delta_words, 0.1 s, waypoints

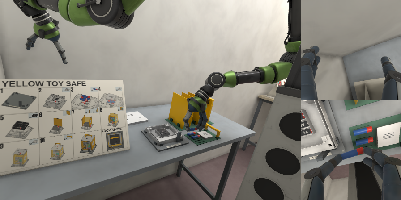R 241 337 646, 1 100 -4, 94 0 34, 44, tips 0 -26 147, 12 35 149, -12 34 146. L -453 71 712, -36 80 47, 93 35 11, 126, tips 0 75 145, 12 -74 147, -12 -74 147. Base. Camera 410, 3 32 95, 99 -11 0

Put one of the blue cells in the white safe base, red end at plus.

R left 72 up 15 away 6 tipnear 3 cw 3 tipright 2 close 15t500507498i500490499m500501500 L left 2 down 1 tipaway 0 B499499500
